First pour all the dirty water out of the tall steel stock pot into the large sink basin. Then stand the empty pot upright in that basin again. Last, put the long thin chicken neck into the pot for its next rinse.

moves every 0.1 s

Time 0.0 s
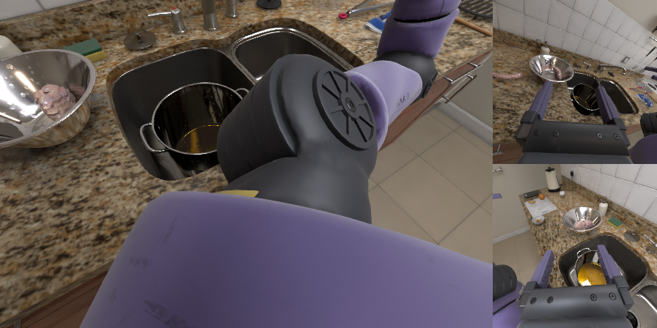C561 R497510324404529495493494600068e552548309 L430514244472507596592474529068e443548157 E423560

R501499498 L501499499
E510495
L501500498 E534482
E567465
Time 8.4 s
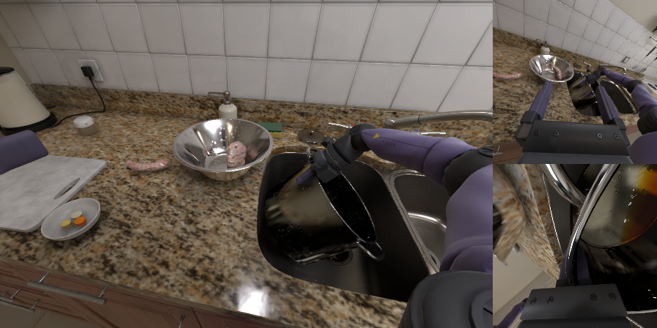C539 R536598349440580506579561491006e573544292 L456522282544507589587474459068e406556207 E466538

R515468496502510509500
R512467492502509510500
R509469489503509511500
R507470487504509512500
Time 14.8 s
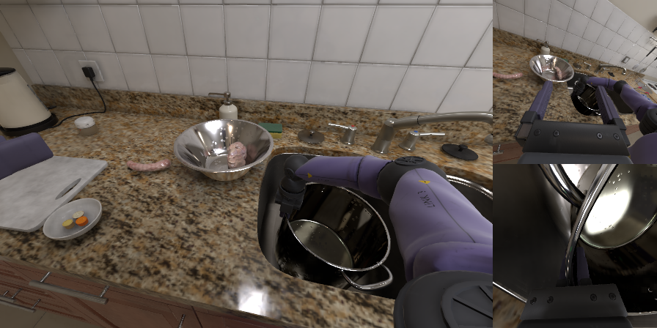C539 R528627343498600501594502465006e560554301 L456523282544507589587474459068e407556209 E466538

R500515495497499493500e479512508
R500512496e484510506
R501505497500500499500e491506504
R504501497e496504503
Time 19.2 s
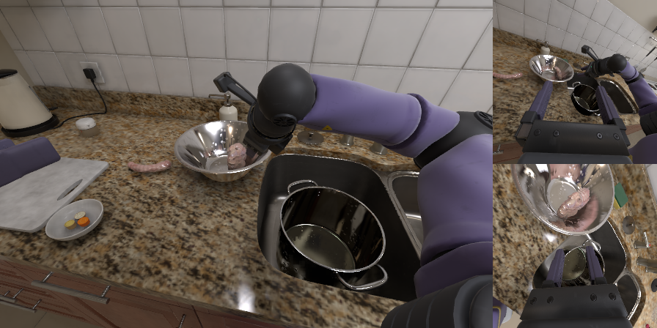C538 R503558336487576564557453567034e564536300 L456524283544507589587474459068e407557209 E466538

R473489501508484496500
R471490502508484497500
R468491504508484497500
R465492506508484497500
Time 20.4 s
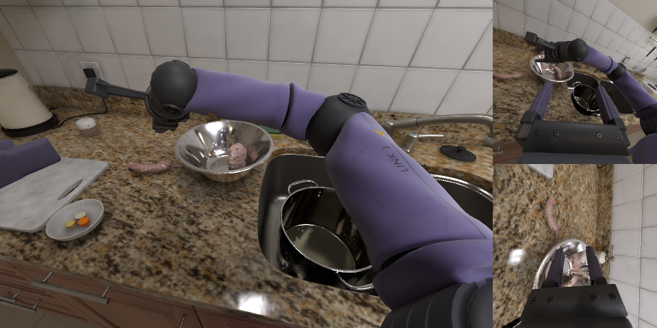C538 R452551350451557566498424565034e530534309 L457524283544507589587474459068e408557209 E466538

R460500516505490499500
R463500516504493500500
R465501516503496500500
R470501514
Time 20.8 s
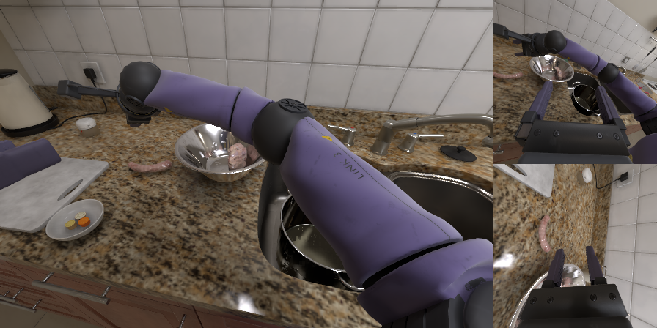C538 R433552359445555563488420559034e512534305 L457524282544507589587474459068e408557209 E466538

R483500508
R497500501
R504500499500500501500
hold
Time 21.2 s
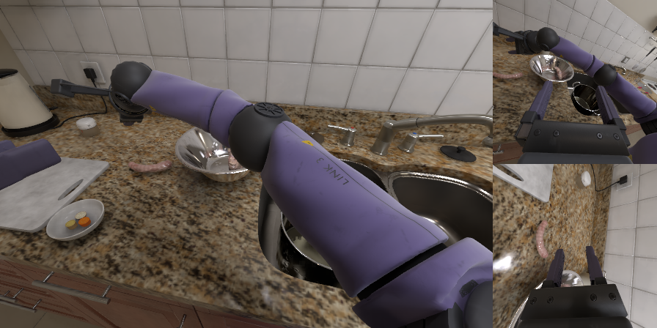C538 R430552360445555563489420559034e505534302 L457524282544507589587474459068e408557209 E466538

hold
hold
hold
R503499497
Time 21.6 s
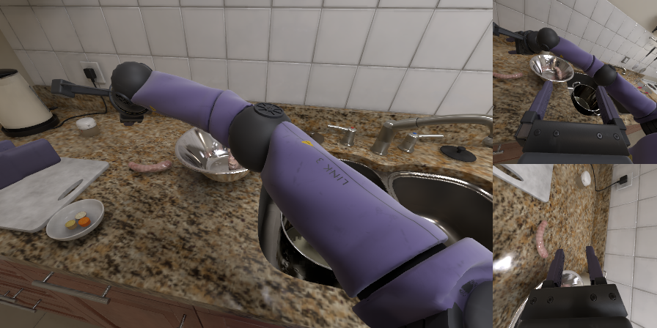C538 R430552360445555563489420559034e505534302 L457524282544507589587474459068e408557209 E466538

R505500497
R506500497
hold
hold
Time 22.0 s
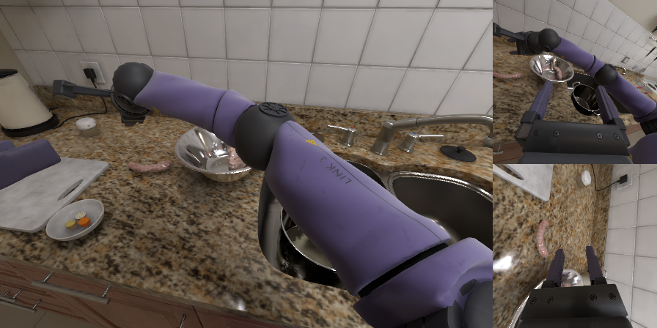C538 R431552360445555563489420559034e506534303 L457524282544507589587474459068e408557209 E466538

hold
R502501498 L501501499
R502506498e496507499 L501505499e498503498
R502512498e497514500 L502512500e497506497
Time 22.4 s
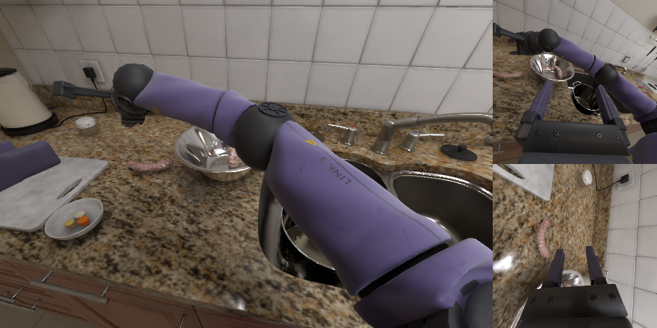C538 R430553360445555563489420559034e506533303 L457524282544507589587474459068e408556208 E466538

R502518499e498520501 L501518500e497512497
R503524499e498524502 L501523499e498517496
R503526498e499525503 L502526499e498519496
R502524498e498524503 L502524500e498517497
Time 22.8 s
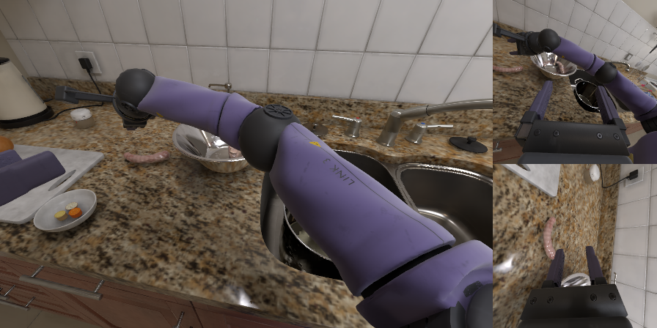C538 R431554359445555563489420559034e508535303 L457526281544507589587474459068e407554204 E466538

R502520498e498523502 L501520500e497514498
R503519498e498523502 L501520501499500500500e497515500
R503517499e498520502 L501520501499500499500e498518502
R502519498e497521502 L500522502499500499500e499522503
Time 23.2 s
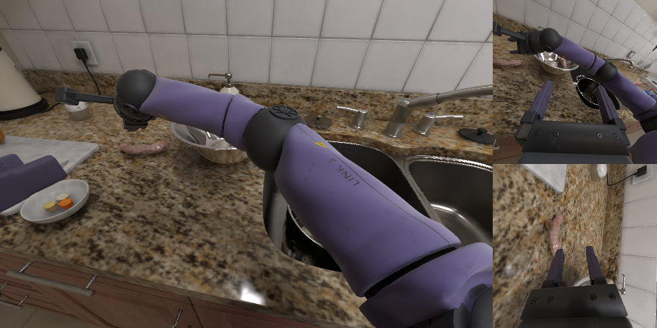C538 R432554357445555563489420559034e510534304 L458527281544508589587472459068e407551201 E466538

R502519498e497522502 L499522502e499522503
R502517499e498520502 L499521502499500499500e499521504
R503518499e498522503 L500523503498500499500e499523505
R502517498e498520502 L500521503e499521505
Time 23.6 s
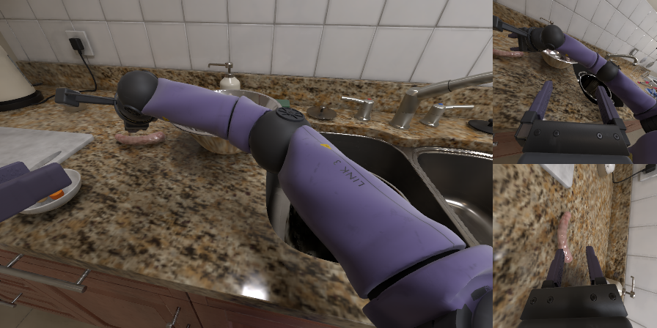C538 R433554356445555563489420559034e511536304 L458528281544509589587470460068e407553201 E466538

R502515498e497518502 L500519502499500500500e498519504
R502512498e498519502 L500516501e498519506
R502506498e497514502 L500509501e498514507
L501502500
